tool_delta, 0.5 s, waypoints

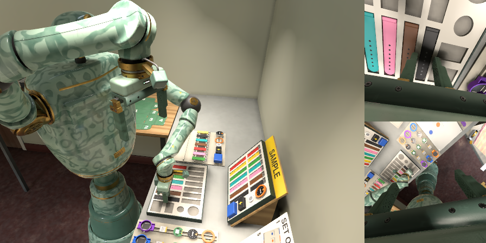R -89 302 458, 3 100 -2, -64 0 -77, 110. L -75 852 698, 0 100 0, -17 0 -99, 31. Base. Camera 885, 0 55 84, 100 1 0

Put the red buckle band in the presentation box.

R500500500 L511463459 B500500500
